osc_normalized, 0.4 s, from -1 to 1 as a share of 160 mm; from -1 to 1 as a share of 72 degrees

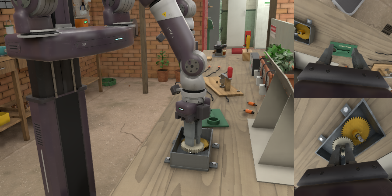R 505 -45 54, -1 0 -100, 27 96 0, 17. L 359 187 192, 0 0 -100, -51 86 0, 56. Base. Camera 823 -708 416, -55 78 -30, 82 57 -4

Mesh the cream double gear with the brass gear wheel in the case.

[0.000, -0.001, -0.059, 0.000, 0.001, 0.100, 1.00, 0.000, 0.000, 0.000, 0.000, 0.000, 0.000, -0.20, 0.000, 0.000, 0.000]
